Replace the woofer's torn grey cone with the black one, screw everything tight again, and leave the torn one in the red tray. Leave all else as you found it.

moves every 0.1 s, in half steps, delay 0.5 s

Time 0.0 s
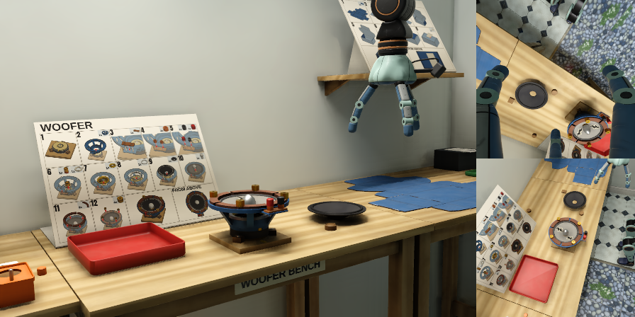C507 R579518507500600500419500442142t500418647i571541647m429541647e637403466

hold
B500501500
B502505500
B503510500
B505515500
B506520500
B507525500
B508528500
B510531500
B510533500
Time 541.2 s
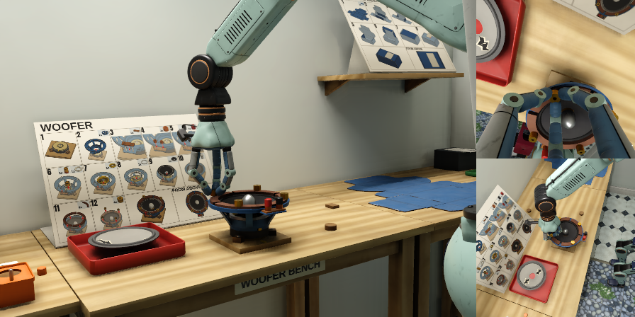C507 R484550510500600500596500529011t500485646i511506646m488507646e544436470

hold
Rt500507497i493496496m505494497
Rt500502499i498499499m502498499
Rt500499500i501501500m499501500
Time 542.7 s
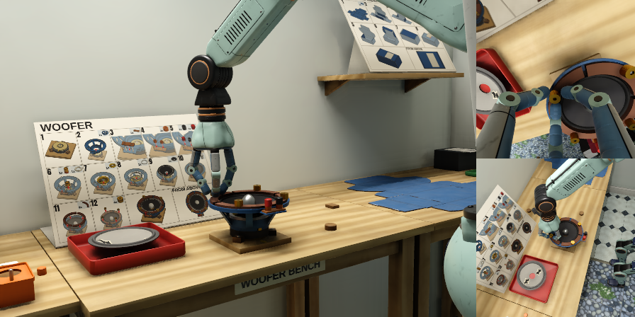C507 R484550509500600500593500463021t500481646i516509646m484509646e544436470

R500500500500396500500
R500500500500398500500
R500500500500398500500
R500500500500398500500
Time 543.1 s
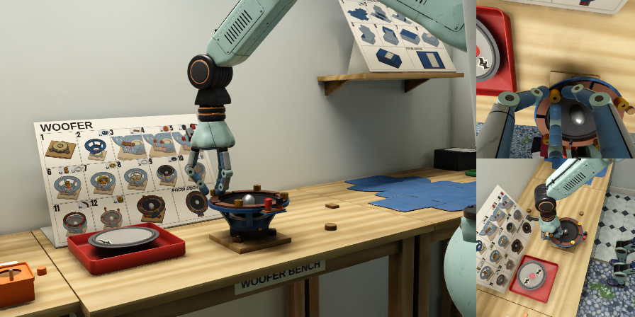C507 R484550509500600500597500523022t500480646i516509646m483509646e544436470

R500500500500398500500
R500500500500398500500
R500500500502396499500
R500498500502394499500
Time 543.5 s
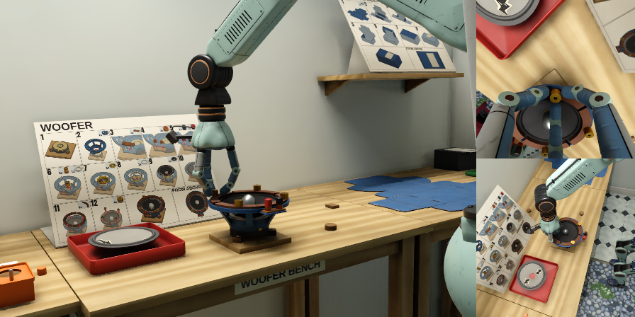C507 R484550509500600500552500585022t500480646i516509646m483509646e544436470

R498498501499396498500
R498500501499396498500
R500502500500396500500
R500500500500396500500
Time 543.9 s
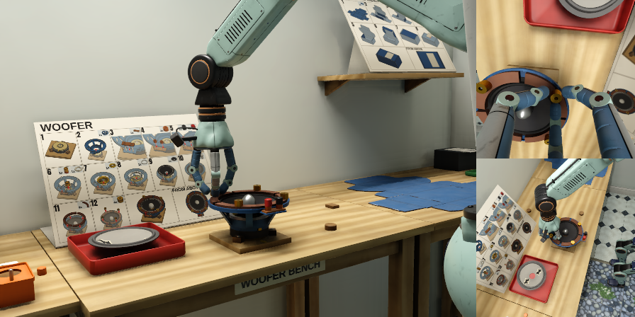C507 R484550509500600500477500597022t500480646i516509646m483509646e544436470

R500498500500398500500
R500500500500398500500
R500500500502398499500
R500500500502398499500
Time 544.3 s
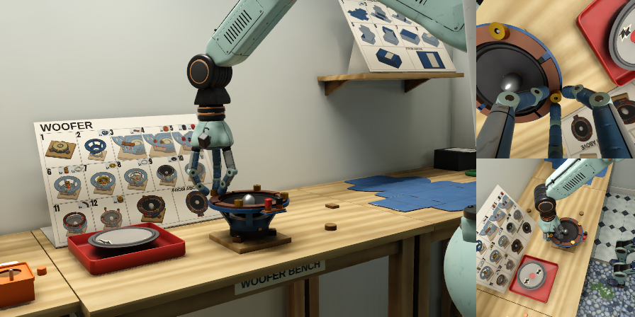C507 R484550510500600500414500552022t500480646i516509646m483509646e544436470

R500500500499398498500
R500500500499396498500
R500500500500394500500
R500498500500396500500
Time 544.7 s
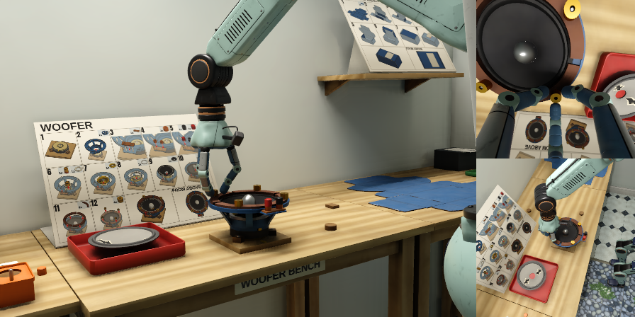C507 R484549510500600500403500476022t500480646i516509646m483509646e544436470

R500498500500398500500
R500500500500398500500
R500500500500396500500
R500500500500396500500
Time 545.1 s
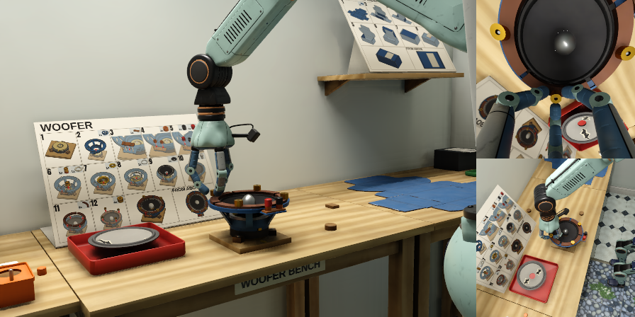C507 R484549510500600500448500414022t500480646i516509646m483509646e544436470

R500500500500404500500
R500500500500442500500
R500500500501480502500
hold
